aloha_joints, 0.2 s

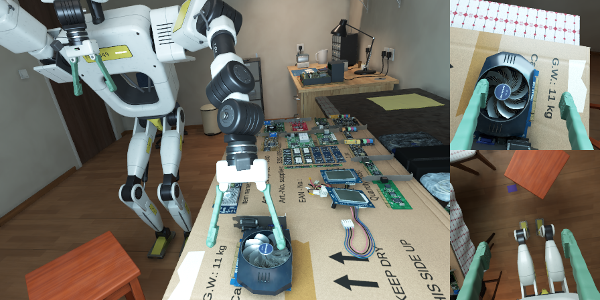R joints 159 -2 -87 115 -74 33 -147, 353 37 1065, 0 0 -100, 0 -100 0, 124. L joints -49 141 30 52 -16 21 127, 811 586 804, 49 -1 -87, -3 -100 -1, 124. Torso joints 360. Camera 1212 657 1182, -90 -19 -40, -15 98 -13
[-0.851, 2.465, 0.517, 0.905, -0.286, 0.364, 2.218, 1.00, 2.775, -0.036, -1.520, 2.007, -1.296, 0.570, -2.572, 1.00, 0.360]

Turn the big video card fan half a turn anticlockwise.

[-0.823, 2.434, 0.517, 0.982, -0.289, 0.327, 2.216, 1.00, 2.775, -0.037, -1.521, 2.005, -1.296, 0.570, -2.574, 1.00, 0.360]
